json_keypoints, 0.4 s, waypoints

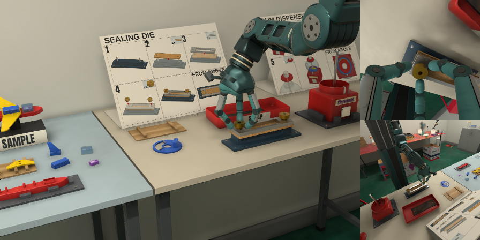R 465 -145 68, -3 -7 -100, -50 -86 7, 37, tips 0 -26 151, 23 13 152, -23 13 151. Base. Camera -125 799 517, 60 -71 -37, -77 -64 -4
{"arm": {"points": [469.4, -137.1, 187.5, 479.5, -120.6, 65.7, 451.1, -169.4, 69.9], "thumb": [0.0, -26.2, 151.0], "index": [23.2, 13.4, 151.6], "middle": [-23.2, 13.4, 151.2]}, "base": [0.0, 0.0, 0.000]}

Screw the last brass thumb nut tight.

{"arm": {"points": [462.8, -137.2, 188.0, 455.1, -117.3, 66.3, 476.0, -172.7, 70.3], "thumb": [0.0, -27.3, 151.7], "index": [24.1, 13.6, 151.6], "middle": [-23.9, 13.6, 151.9]}}
